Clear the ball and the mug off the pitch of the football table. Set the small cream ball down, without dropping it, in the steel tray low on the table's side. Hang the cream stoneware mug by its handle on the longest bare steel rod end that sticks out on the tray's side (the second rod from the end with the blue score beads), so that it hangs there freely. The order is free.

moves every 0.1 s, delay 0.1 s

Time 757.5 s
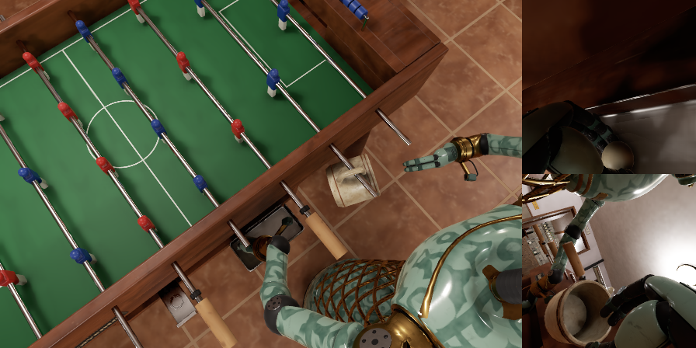C572 R596748334415552492453418467029t513518604i518560605m504560605e651698322 L499794289521598495596479479028t513483605i517442606m503442605e512707245

Lt501491498i500506499m500502500
Lt500497500i500502500m500501500
Lt500501500i500499500m500499500
Lt500502500i500498500m500498500
Lt500503500i500496500m500496500
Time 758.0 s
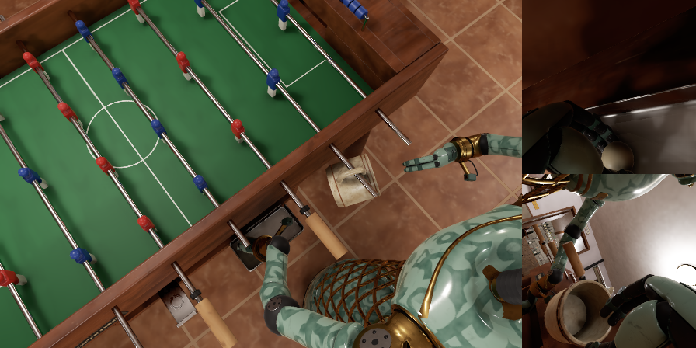C572 R596748334415552492453418467029t513518604i518560605m504560605e651698322 L498794289521598495595479479031t512485605i517441606m503442605e512708245

Lt500504500i500495500m500495500
Lt500506500i500491500m500492500
Lt500504499m500493500
hold
hold
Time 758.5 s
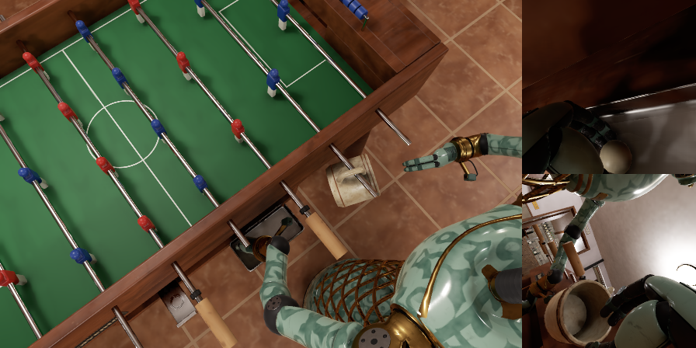C572 R596748334415552492453418467029t513518604i518560605m504560605e651698322 L498794288521598495596479479045t512490604i517432606m503433605e512708245

L500498499t501500500i500500499
L499490499
L499481499e490494490
L500473498
L501468496
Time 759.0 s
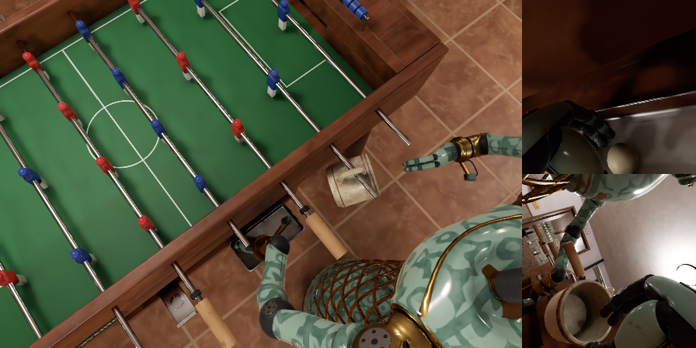C572 R596748334415552492453418467029t513518604i518560605m504560605e651698322 L498788288521598495596479479046t513490604i518431605m503432605e508705240

L507467489
L515469480
L520472474
L521477472e494493477
L513487482
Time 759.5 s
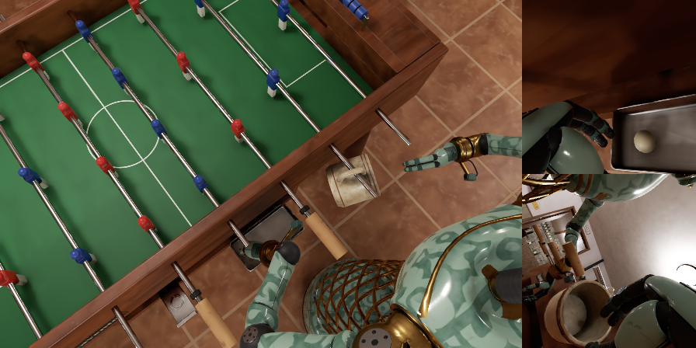C572 R596748334415552492453418467029t513518604i518560605m504560605e651698322 L505771280520598496596479479046t513490604i518431605m503432605e500698228

L505496493
hold
hold
hold
hold
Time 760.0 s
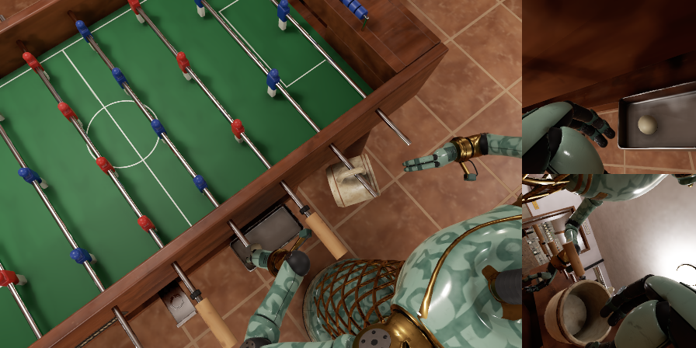C572 R596748334415552492453418467029t513518604i518560605m504560605e651698322 L507769277521598495596479480046t513490604i518431605m503432605e500698227

L500500499
hold
hold
hold
hold
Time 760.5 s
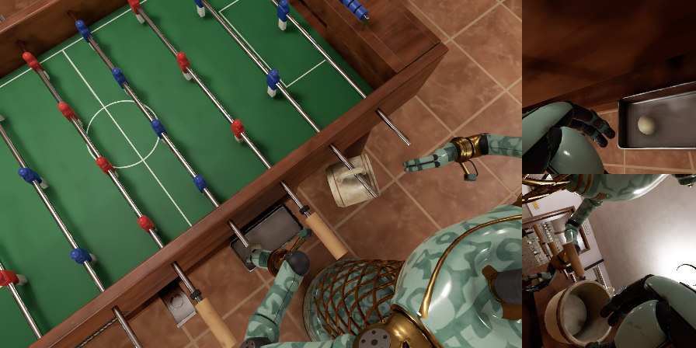C572 R596748334415552492453418467029t513518604i518560605m504560605e651698322 L507769277521598495596479479046t513490604i518431605m503432605e500698227

hold
hold
hold
hold
hold
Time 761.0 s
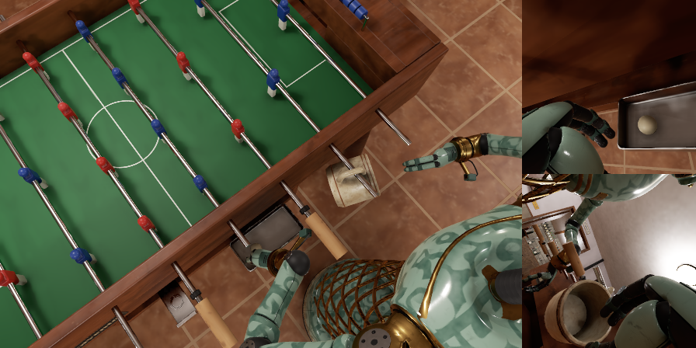C572 R596748334415552492453418467029t513518604i518560605m504560605e651698322 L507769277521598495596479479046t513490604i518431605m503432605e500698227

done
